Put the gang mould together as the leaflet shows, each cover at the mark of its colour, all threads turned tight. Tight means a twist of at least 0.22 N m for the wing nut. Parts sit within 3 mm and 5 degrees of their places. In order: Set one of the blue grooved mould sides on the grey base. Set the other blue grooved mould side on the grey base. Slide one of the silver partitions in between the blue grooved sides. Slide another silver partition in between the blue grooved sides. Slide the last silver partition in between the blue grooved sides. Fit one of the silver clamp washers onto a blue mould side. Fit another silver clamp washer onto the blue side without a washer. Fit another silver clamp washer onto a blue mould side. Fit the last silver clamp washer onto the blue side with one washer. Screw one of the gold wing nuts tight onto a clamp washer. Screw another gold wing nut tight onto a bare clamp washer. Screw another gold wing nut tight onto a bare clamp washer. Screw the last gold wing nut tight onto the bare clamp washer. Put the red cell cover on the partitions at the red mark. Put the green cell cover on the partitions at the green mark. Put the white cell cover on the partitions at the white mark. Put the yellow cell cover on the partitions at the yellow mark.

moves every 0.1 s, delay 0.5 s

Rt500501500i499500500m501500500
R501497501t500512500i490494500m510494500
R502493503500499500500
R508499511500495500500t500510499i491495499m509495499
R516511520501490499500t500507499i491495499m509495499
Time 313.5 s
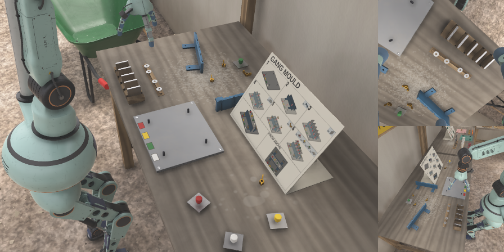C544 R460690571500600501452499588142t500418647i571541647m429541647e395612514

R523523530502486499500t500506500i490495500m510495500
R528529538502483499500t500505500i490494500m510494500
R532533542502481498500t500506500i495497500m505497500
R533533543502480498500t500507500i496497500m504497500
R532533543502480497500t500508500
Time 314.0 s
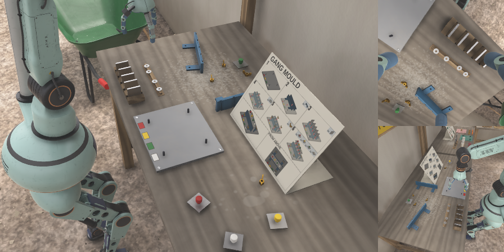C544 R463689575500600501447499585121t500431647i559534647m441534647e397612516

R533533543502480497500i486492499m514492499
R533533543502480497500t500502500i499499500m501499500
R533534544502480497500t500501500i497498500m503498500
R534534544502480497500i505503500m495503500
R534534544502480497500
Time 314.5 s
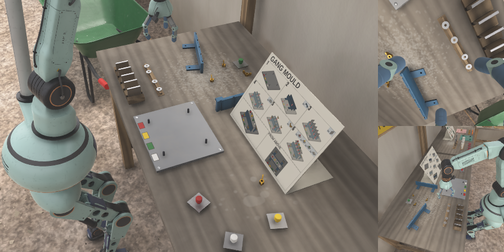C544 R479706596502600504422499562098t500442646i548528647m452528647e416619533

R533533543502480496500
R533533543502480496500
R531531541502481496500
R529530539502483496500
R522525528502487497500
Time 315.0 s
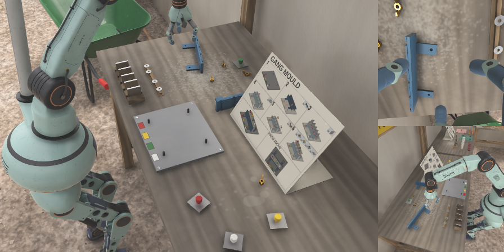C544 R498724620504600507404502529088t500446646i544525646m456525646e434636553

R512521515501493498500
R505513506
R502505502
hold
hold
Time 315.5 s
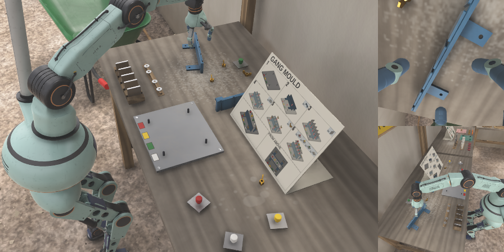C544 R514741641506599511400507494091t500446646i546526646m454526646e449667571

R500502500
R501510502
R502519504
R502524503
R501524501t500506500i494497500m506497500
R501522500t500512500i489494500m511494500
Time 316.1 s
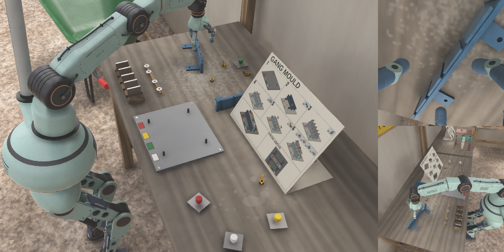C544 R516746644507599512401509491091t500446646i546526646m454526646e451678574

R500519500t500512500i489494500m511494500
R500511500t500512500i490494500m510494500
Rt500512500i490494500m499500500
Rt500512500i490493500m497501500
Rt500505500i496496500
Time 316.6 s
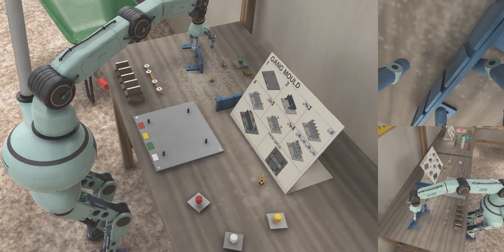C544 R517755645507599512401509491089t500447647i545526646m455526646e452684575

Rt500505500i496495500
Rt500505500i496495499
Rt500505500
Rt500505500i495494499
Rt500505500
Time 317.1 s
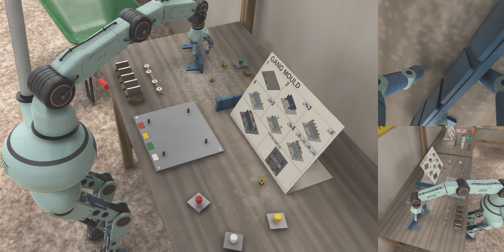C544 R517761645507599512401508491058t500467647i531520647m463521646e452686576

Rt500505500
Rt500505500i496494499
Rt500505500i495494499
Rt500505500
Rt500505500
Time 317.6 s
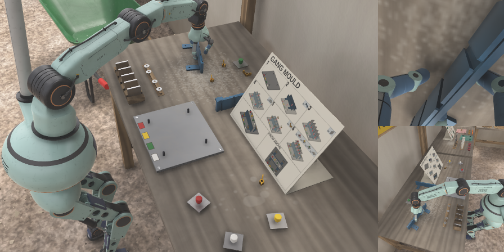C544 R517761645507599511401508491053t500475647i529520647m462522646e452686576

Rt500505500i496493499
Rt500505500i496493499
Rt500505500i495493499
Rt500505500i500496499
Rt500505500
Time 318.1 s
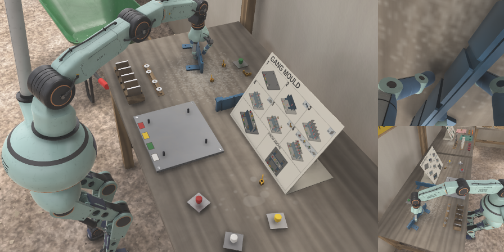C544 R516761645507599511401508491047t500483647i527519647m462522646e452686576

Rt500505500
Rt500508495i487489494m513493497
Rt500518487i471480484m529483490
Rt500527477i461474471m540477479
R501499500t500528477i471474476m528480484
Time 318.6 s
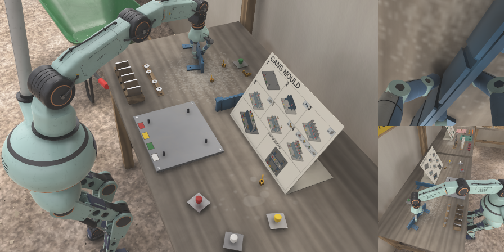C544 R517761645507599512401508491039t500491647i524518647m462522646e452686576

Rt500530478i479475480m520481486
Rt500530478i484476484m513482490
Rt500531478i482476482m516482488
Rt500532476i481475480m517482486
R500499500t500533475i480475479m517481486
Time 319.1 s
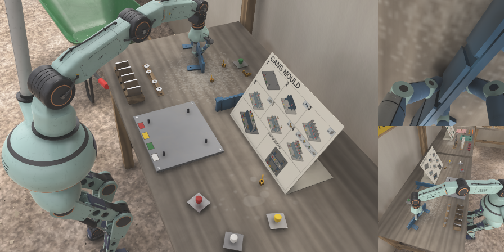C544 R517761645507599512401508491012t500496644i506515640m485516640e452686576

R500496500
R500492500t500534475i480474478m518481485
R500486500t500535474i479474477m519480484
R500480499t500535473
R499478493501504501500t500535472
R497477485501509501500t500535471m521481482
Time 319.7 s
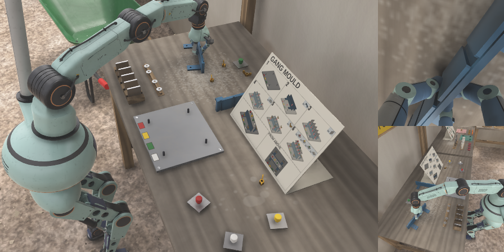C544 R517761645508599512401509491008t500497646i501514640m490515640e452686576

R495481472500517502500i482474478
R493484461500525503500
R492487451500531504500
R491485445500535504500t500535472i481474476
R490485441500537504500
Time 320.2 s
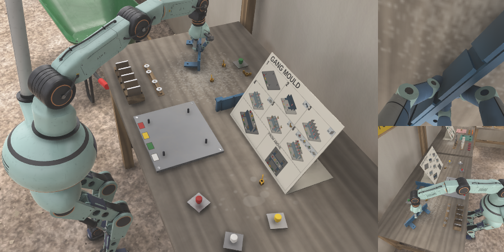C544 R517756644507599512401508493007t500497648i498514640m488513641e452682575

R490484440500538503500
R491484441499538503500
R491485443499537503500
R491485443499538502500
R491485442500538502500
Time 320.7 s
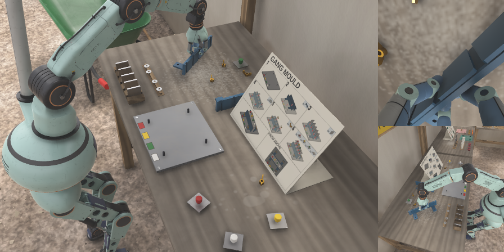C544 R514750622507599508409503541007t500497648i498514640m488513641e449656562

R492485442500538501500
R492485442499538501500
R491485443499537501500
R492486443499537500500
R492486442499538499500
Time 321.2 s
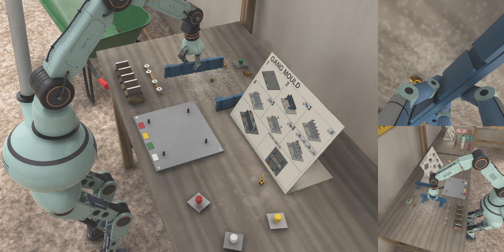C544 R509744590507600503459500591007t500497648i498514640m488513641e442638546

R492485443499538499500
R492485444498537499500
R492487446498535498500
R493489452499531498500
R494491460499526498500
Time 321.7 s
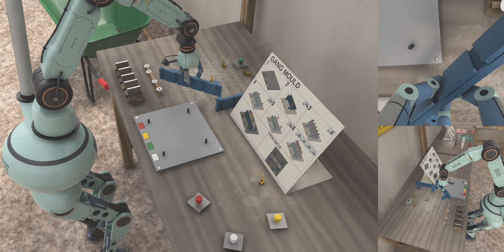C544 R504739558505600498529501596007t500497648i498513640m488513641e434627532

R496499471499519499500i482475477
R498507481499513499500
R499517491499507499500
R499523496
R499521499
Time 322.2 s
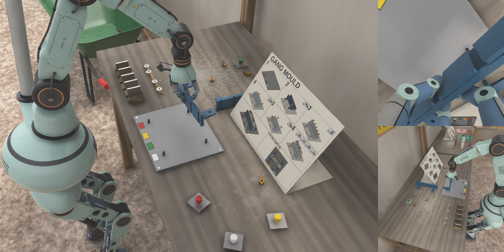C544 R499734528505600493583500556007t500497648i498513640m488512641e426621522

R500514500
R500504501
hold
hold
hold
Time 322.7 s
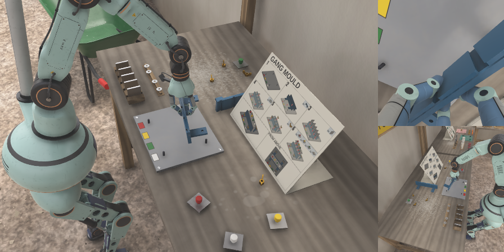C544 R498742518504600491593500536007t500497648i498513640m488512641e429622520

hold
hold
R499497500500499500500
R499497500500497501500
R500497500499495502500
R500497500499495501500
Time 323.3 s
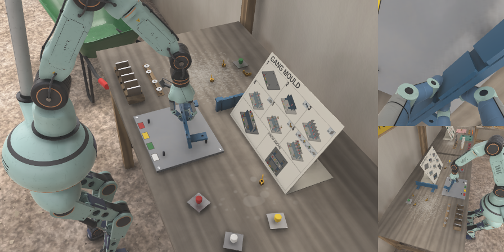C544 R498747518504599491593500537007t500497648i498513640m488512641e432624521

R500497500500495501500i483474478
R500497499500495502500
R500497499500495502500
R499498500500495501500
R499498500499495501500
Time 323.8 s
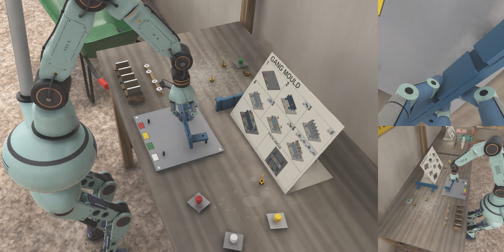C544 R498748518502599490591502541007t500497648i498513640m488512641e434625521

R499498500499495501500
R500497500500495501500
R500498500500496502500
R500499500500497501500
R500500500500498500500
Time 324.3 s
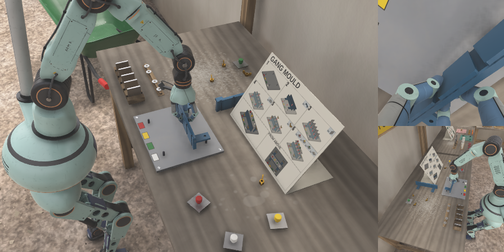C544 R498749517499599490587506550007t500497648i498513640m488512641e435625521

hold
R499497500
hold
hold
R500497501
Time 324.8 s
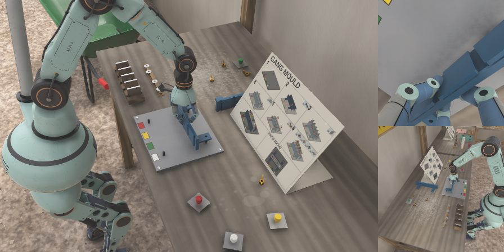C544 R498750517497599489582508556007t500497648i498513640m488512641e437627521

R501499502500500500500
R501501501
R500501500
R499501500
R499501501
R500501501t499536471i482475477
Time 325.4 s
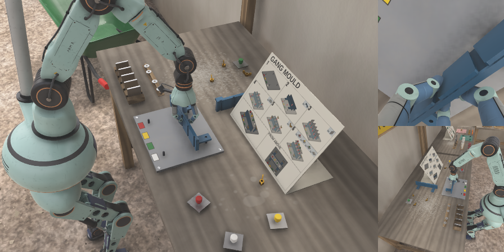C544 R498751517497599489582509556007t500497648i498513640m488512641e438627521

R500501500t499536471
R499501500t499536471
R499501500t499535471
R499501500t499535471
R499501500t499535471
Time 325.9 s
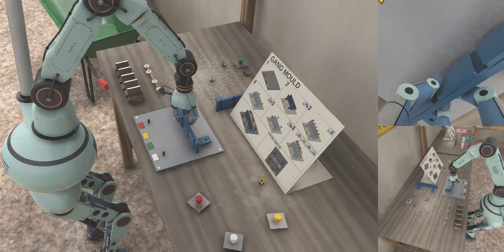C544 R498754518497599489582509556007t500497648i497513640m488512641e440629521

Rt499535471
Rt499535471
Rt499535471
hold
R499503500t499528480i483482483m517486488
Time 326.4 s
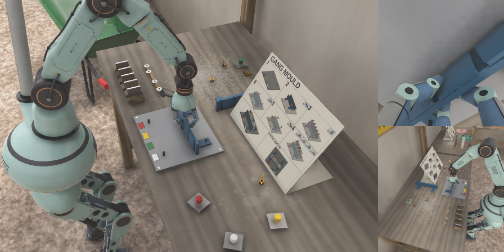C544 R498757518497599489582509556007t500497648i497513640m488512641e442630522

R500502500t500510495i495493496m506495497
R500501501t500498500i501500500m499500500
R501500501t500496500i503501500m498501500
R501500501t500496499i505501500m497502500
R502499501t500478498i521508504m484507503
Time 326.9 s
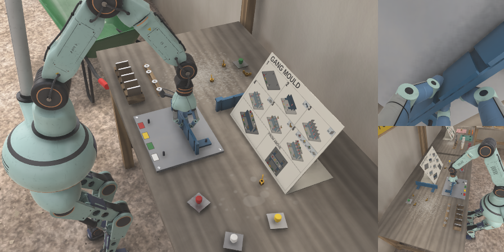C544 R498757518497599489582509557007t500497648i497514640m487512641e442630522

R502499502t500476497i531507506m482507504
R502499502t500479497i525503505m487504503
R501499501t500493499i510495502m496500501
R501499500t500500501i501494501m502497501
R500499500m505496501
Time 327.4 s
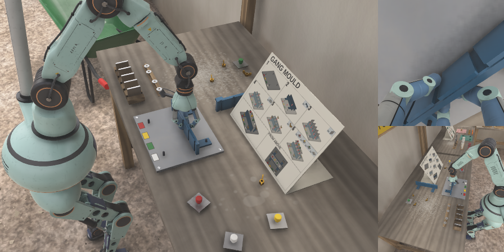C544 R498757518497599489582509556016t500490648i501516640m483514642e442630522

Rt500502501m505497501
Ri499496500m504498500
R500498500
R500489500i499495500
R501479501500499500500t500494500i505498500m495503500
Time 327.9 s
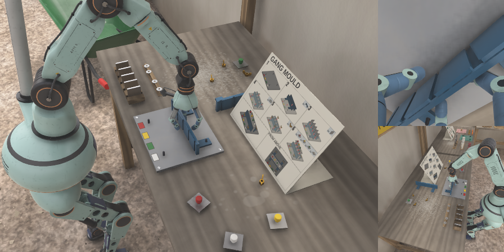C544 R499757519497599489582509556050t500468646i527518646m470518646e442630522

R509472508498493500500i507499500
R519472518496486499500
R531480529494479498500i503502500
R540490536492473498500i500503500
R543497539490471498500
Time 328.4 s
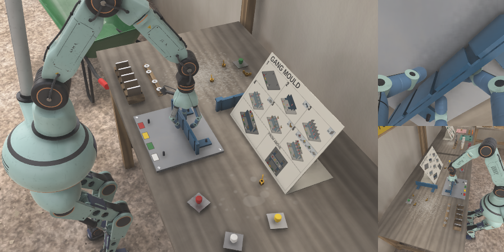C544 R500753519497599489582509556045t500470647i526516647m474515647e441629522

R543498540489471499500
R543498540489471500500
R543498539488472500500
R543498539487472501500
R542499539486472502500
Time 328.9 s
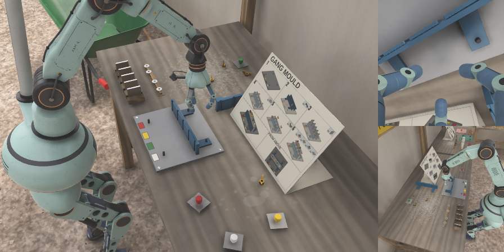C544 R515743532505598479557515581056t500464647i532517647m469518647e441630527

R543499539486473503500
R541500538486475504500
R533506530488480503500
R523514520491486502500
R513518510495492500500
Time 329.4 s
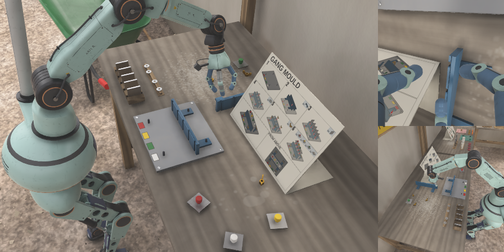C544 R539741553519591463508536593056t500464647i531518647m469518647e453646542

R505518503
R500511500
hold
hold
hold
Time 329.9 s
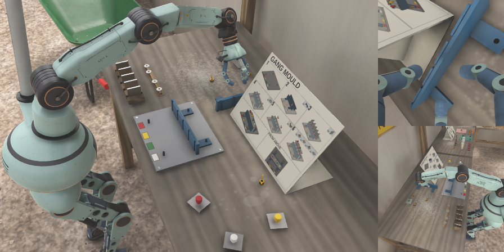C544 R556745569529583453472554579056t500464647i531518647m469518647e464674555

R503507495500501500500
R505515490
R506518489501501500500
R506517489
R505515491
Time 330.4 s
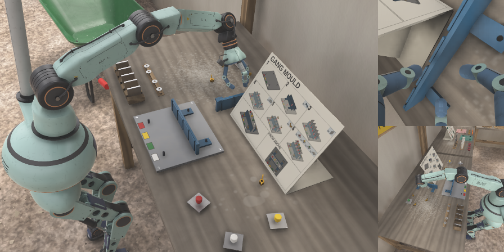C544 R557748569530583453471555578056t500464647i531518647m469518647e465677556

R504512493
R503507496
hold
R500500500
Rt500505500i495497500m505497500
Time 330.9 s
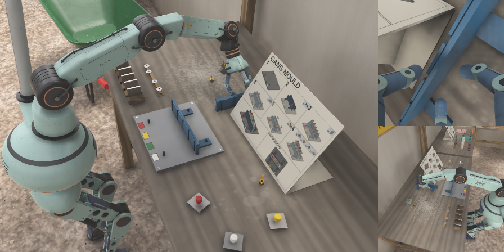C544 R559756564529583453473555579056t500464647i531518647m469518647e467680554

hold
Rt500505500i495497500m505497500
Rt500505500i495497500m505497500
Rt500505500i495497500m505497500
Rt500505500i495497500m505497500
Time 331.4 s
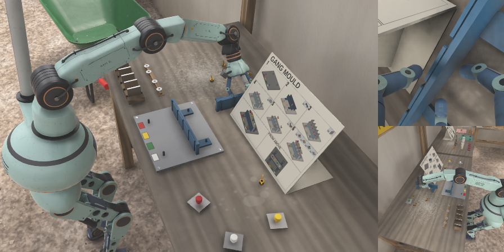C544 R560759563529583453473555579056t500464647i531518647m469518647e468682553

Rt500505500i495497500m505497500
Rt500505500i495497500m505497500
Rt500500499i495497500m505497500
Ri495497500m505497500
Rt500499500i495497500m505497500
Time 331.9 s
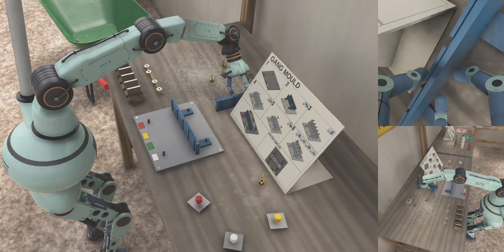C544 R560759563529583453473555579038t500473647i523513647m477513647e468682553

Ri494496499m505497499
Ri494496499m505497499
Ri494496499m505497500
Ri495496499
Ri495495499m504497500
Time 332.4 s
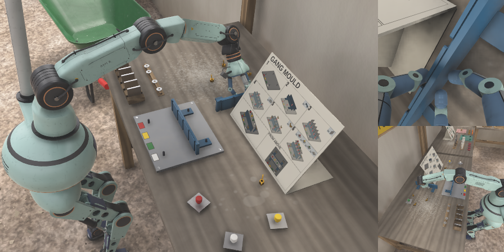C544 R560759563529583453473554579026t500474646i516510647m484509647e468682553

Ri495495499m505496499
Rt500501499m505496499
Rt500503499i499497499m502497499
Rt500513495i488490491m513491491
Rt500522490i477484481m523485481
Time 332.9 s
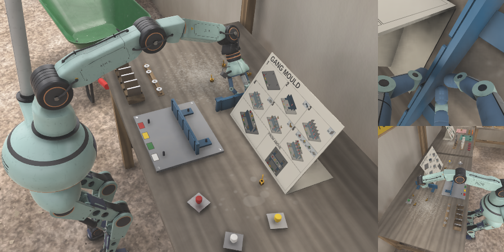C544 R560759563529583453473554579018t500473647i509508647m490507647e468682553

Rt500528486i471481473m529481473
Ri472481475m527482475
Ri473482476
hold
hold
hold
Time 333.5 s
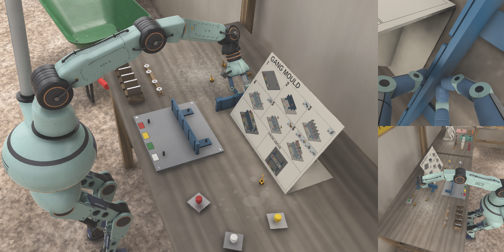C544 R560759563529584453472554579010t500476646i505506646m495505646e468682553

R499497502
R498495503501501500500
R496495505504500502500
R495495507507500504500
R494496508508500505500
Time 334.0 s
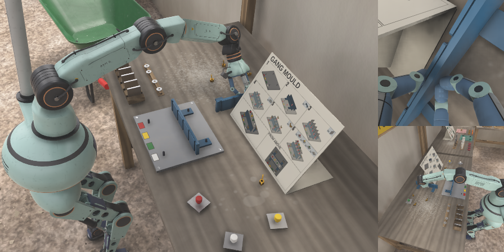C544 R560759562529584454472553580008t500476646i505504645m495504645e468682553

R493496509508500505500
R493496509509500506500
R493496509509500506500
R493497508509500506500
R492497509509500506500m528487477
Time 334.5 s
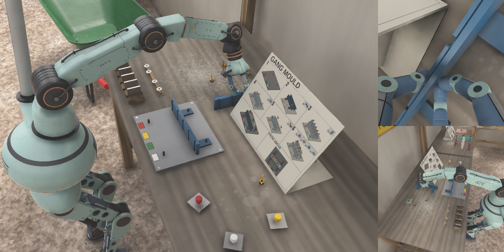C544 R559758565524589462470544585006t500478646i504503644m494502645e468680551

R492498509509501506500
R492498509510501506500
R493498509510500506500
R493499508509500506500
R494502506507500505500
